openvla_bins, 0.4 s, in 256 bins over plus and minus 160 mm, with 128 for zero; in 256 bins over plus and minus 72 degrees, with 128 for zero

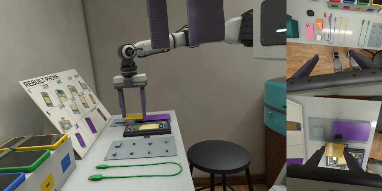R -38 79 878, 10 97 22, 98 -6 -18, 75. L 34 -64 218, 11 97 21, -16 -19 97, 128. Camera 313, -11 -97 -21

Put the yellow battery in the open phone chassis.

167 140 92 127 121 126 142 128 128 128 128 128 128 255
